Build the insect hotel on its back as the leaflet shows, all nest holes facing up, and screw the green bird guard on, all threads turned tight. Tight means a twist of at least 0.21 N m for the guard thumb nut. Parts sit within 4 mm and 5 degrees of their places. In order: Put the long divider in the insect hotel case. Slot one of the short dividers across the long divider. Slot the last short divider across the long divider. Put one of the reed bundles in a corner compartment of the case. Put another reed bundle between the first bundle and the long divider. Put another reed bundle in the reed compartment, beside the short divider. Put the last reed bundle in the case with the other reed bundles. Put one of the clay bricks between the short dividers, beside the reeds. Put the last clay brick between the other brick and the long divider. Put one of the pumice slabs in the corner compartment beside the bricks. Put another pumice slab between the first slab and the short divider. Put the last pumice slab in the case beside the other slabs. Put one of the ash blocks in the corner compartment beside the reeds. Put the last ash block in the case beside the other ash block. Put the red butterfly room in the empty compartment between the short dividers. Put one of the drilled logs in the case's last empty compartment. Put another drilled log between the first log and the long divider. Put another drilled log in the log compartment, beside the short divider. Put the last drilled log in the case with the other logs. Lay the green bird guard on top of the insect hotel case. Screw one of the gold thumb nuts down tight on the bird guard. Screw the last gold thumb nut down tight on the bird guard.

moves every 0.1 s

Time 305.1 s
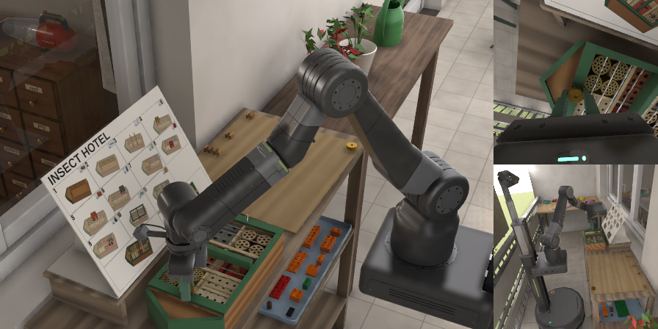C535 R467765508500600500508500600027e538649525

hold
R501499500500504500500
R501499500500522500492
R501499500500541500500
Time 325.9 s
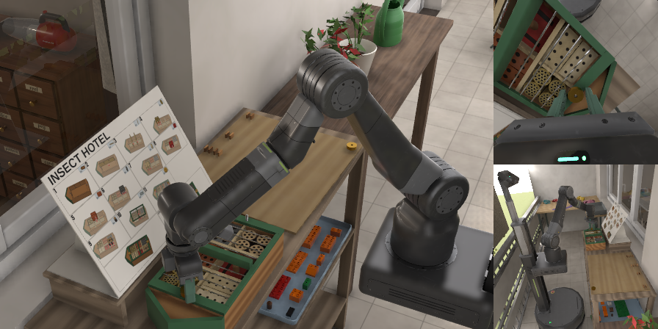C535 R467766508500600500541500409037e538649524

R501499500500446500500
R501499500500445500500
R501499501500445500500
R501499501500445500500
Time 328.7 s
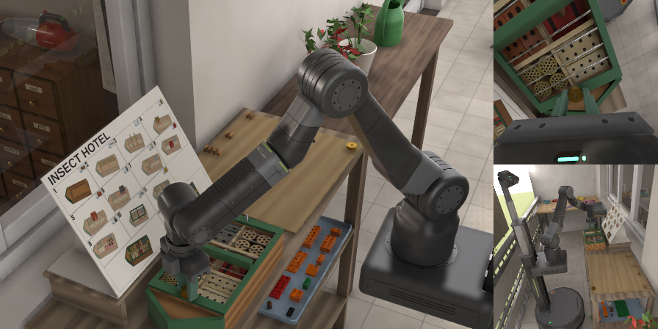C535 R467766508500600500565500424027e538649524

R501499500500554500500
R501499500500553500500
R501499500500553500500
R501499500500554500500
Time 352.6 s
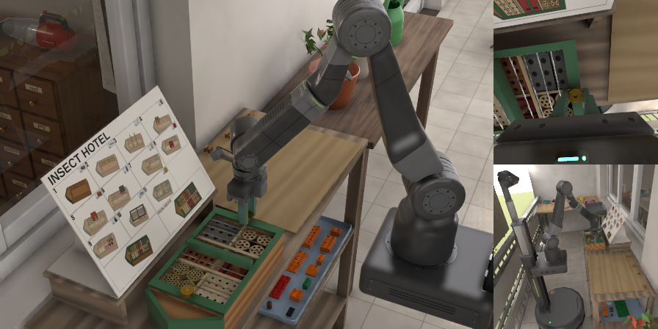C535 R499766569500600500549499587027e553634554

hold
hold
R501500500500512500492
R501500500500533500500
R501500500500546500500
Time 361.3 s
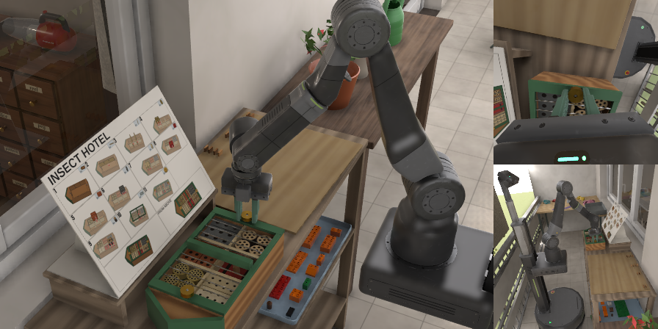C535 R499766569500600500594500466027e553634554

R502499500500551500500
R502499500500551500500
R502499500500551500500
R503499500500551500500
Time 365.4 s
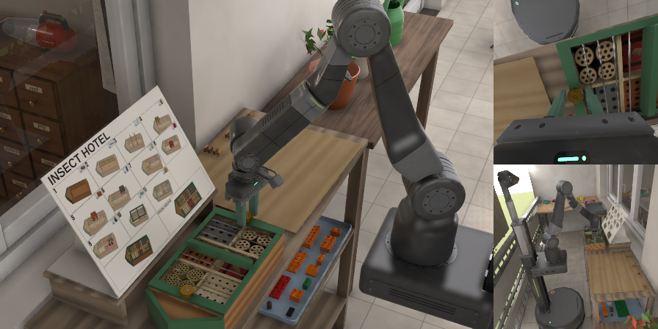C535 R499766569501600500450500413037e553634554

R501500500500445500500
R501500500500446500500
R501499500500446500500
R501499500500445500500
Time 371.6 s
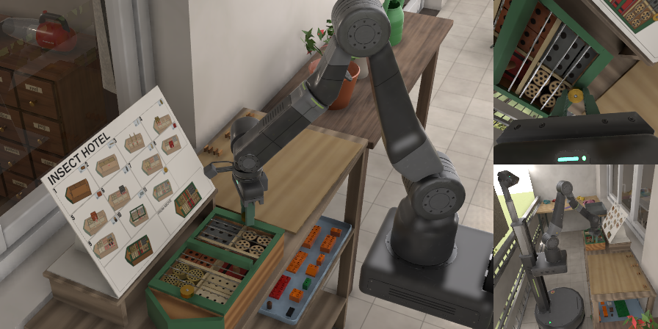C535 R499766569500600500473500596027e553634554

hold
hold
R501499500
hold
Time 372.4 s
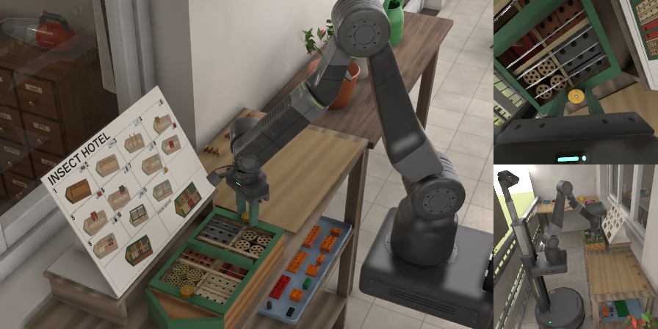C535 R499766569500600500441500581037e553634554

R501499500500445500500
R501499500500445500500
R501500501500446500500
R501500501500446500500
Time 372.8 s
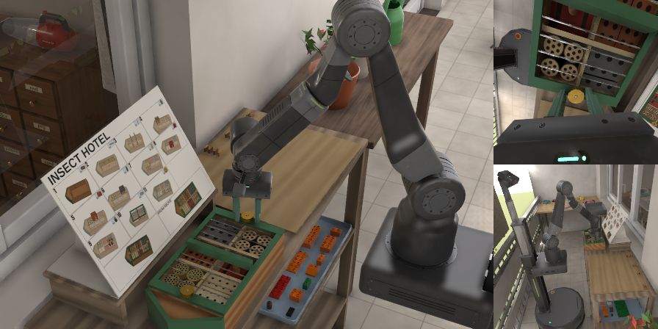C535 R499766569500600500400500501037e553634554

R501499500500445500500
R501499500500445500500
R501499500500445500500
R501500500500445500500
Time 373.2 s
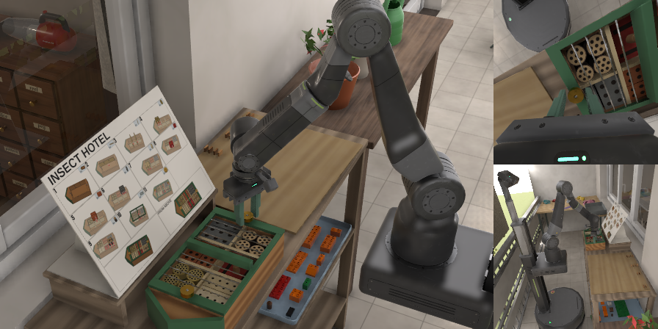C535 R499766569500600500433500426037e553634554

R501500500500445500500
R501499500500446499500
R501499500500446499500
R501500500500445500500
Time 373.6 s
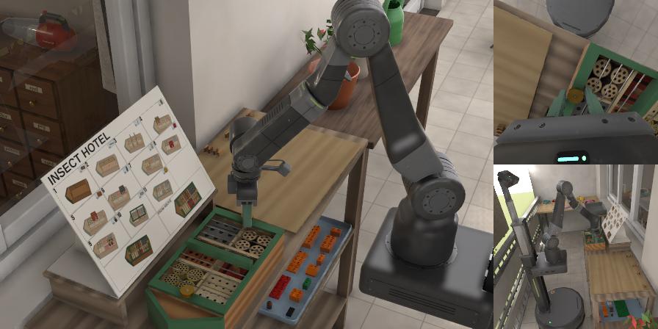C535 R499766569501600500510500400037e553634554

R501500500500445500500
R501499501500445500500
R501499501500445500500
R501499500500446500500
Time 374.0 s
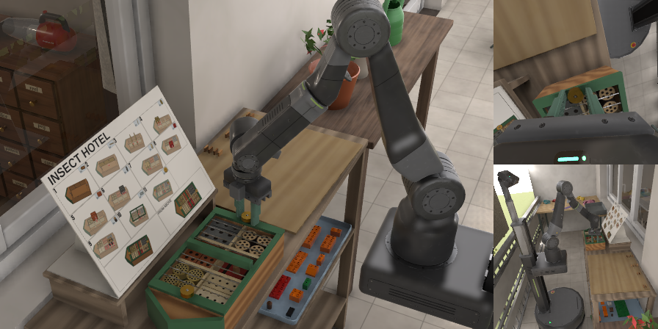C535 R499766569501600500581500441037e553634554

R501499500500446500500
R501499500500445500500
R501500500500445500500
R501500500500445500500
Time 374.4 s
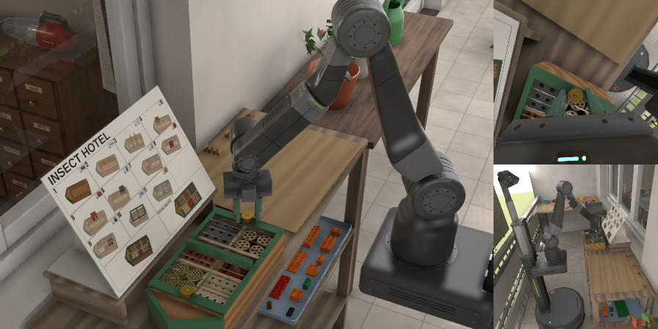C535 R499766569501600501598499520037e553634554

R501499500500445500500
R501499500500445500500
R501500501499449500500
R500500501499466500500
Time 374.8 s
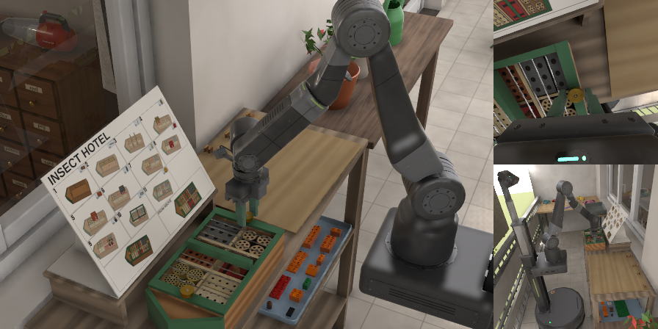C535 R499766569500600500556500583037e553634554

R500499500500484501500
hold
R502499500500499500500
hold
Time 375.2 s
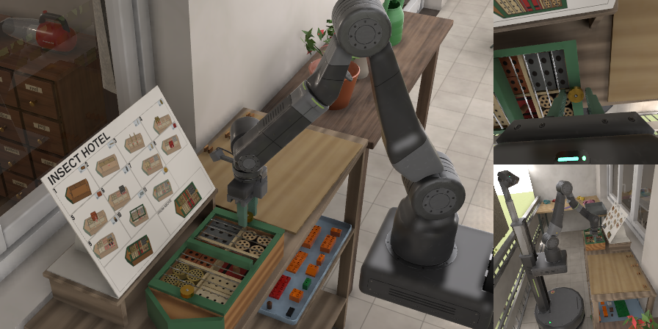C535 R499766569500600500548500588037e553634554

R501500500500500500492
hold
hold
R501499501500501500492
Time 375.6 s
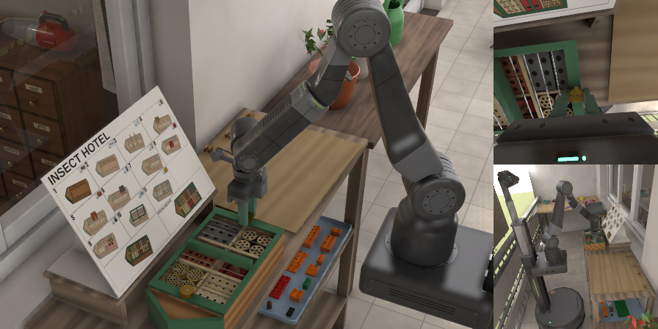C535 R499766569500600500548500588027e553634554

hold
hold
R500499500500511500500
R500499500500533500492
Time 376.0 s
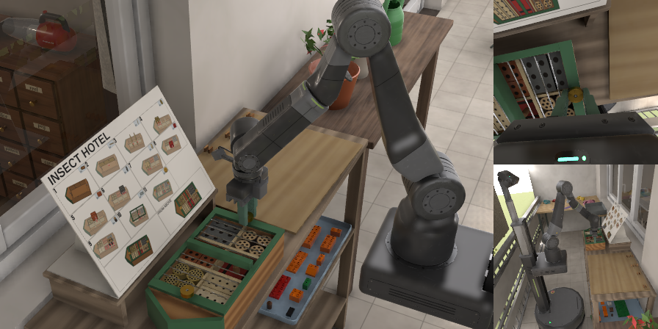C535 R499766569500600500560500580027e553634554

R500499500500547500500
R501499500500551500500
R501499501500552500500
R501499501500552500500
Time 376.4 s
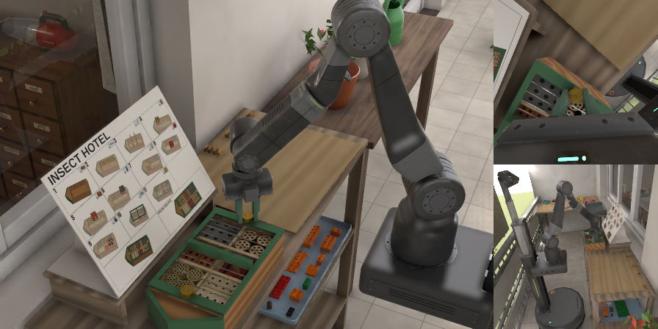C535 R499766569500600500599500514027e553634554

R501499501500552500500
R501499501500552500500
R501499501500552500500
R502499501500552500500
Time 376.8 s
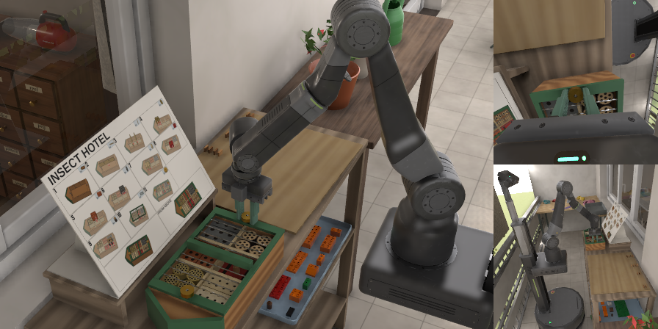C535 R499766569500600500585500447027e553634554

R502499500500552500500
R502499500500552500500
R502499500500552500500
R502499500500552500500
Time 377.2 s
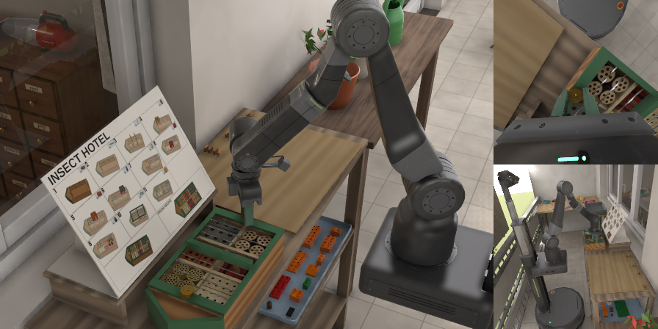C535 R499766569500600500512500401027e553634554

R502499500500552500500
R502499500500552500500
R502499500500552500500
R502499500500552500500
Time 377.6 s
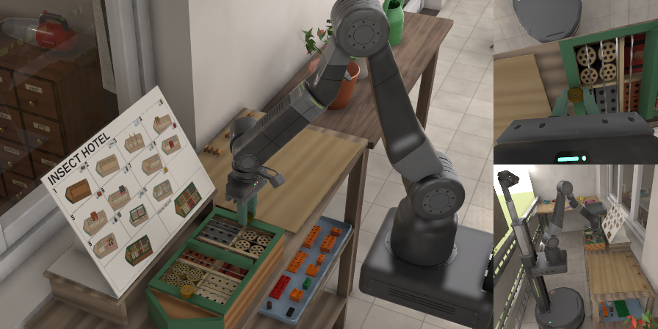C535 R499766569500600500438500422027e553634555

R502499499500553500500
R502499499500553500500
R502499499500552500500
R501499499500553500500
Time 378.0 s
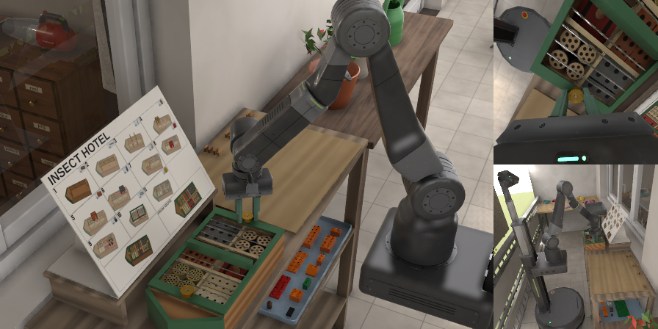C535 R499766569500600500402500478028e553634554

R501499500500543500500
R501499500500521500492
R501499500500506500500
hold
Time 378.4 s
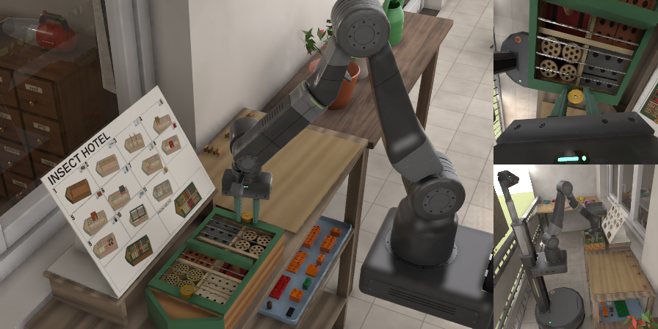C535 R499766569500600500401500516029e553634554

hold
hold
hold
R501499500500501500511
hold
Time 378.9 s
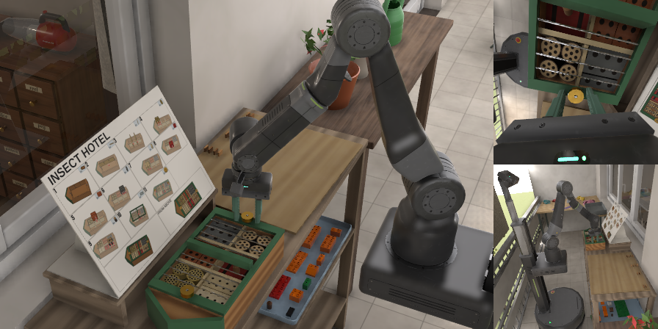C535 R499766569500600500401500517040e553634554

hold
hold
R501493501
R501481501
R505468499
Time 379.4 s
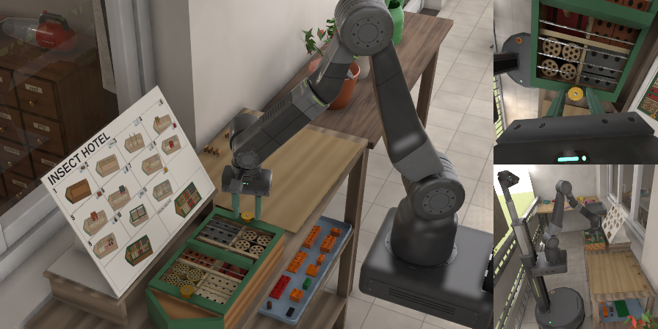C535 R499763569501600500402500517040e556632555

R510458496
R516455492500500500540
R522457489
R523464490
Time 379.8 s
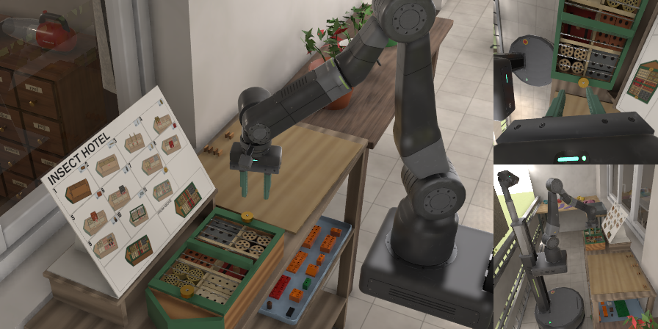C535 R505744566500600500402500517040e575625554

R518474492
R510484495
R504494498
R501499500
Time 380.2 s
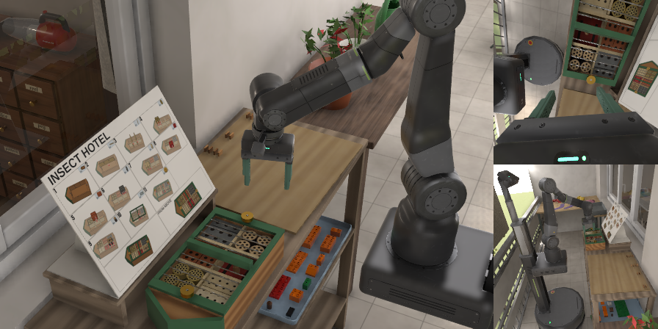C535 R510736563500600500401500517080e585623554

hold
hold
hold
hold
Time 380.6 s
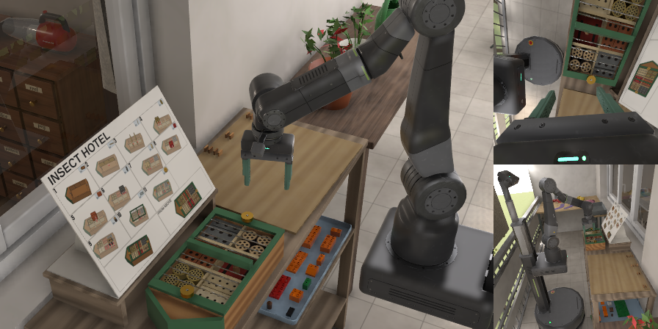C535 R510736563500600500402500517080e584623554

hold
hold
hold
hold
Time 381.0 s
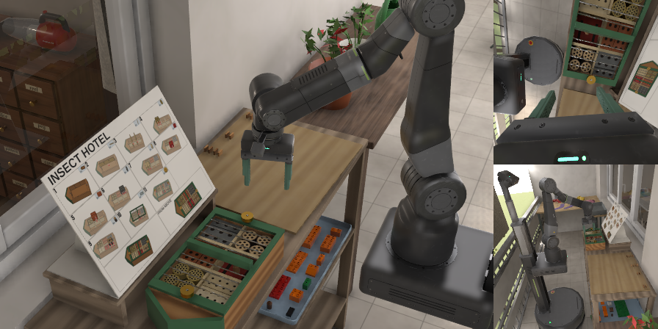C535 R510736563500600500402500517080e584623554

done
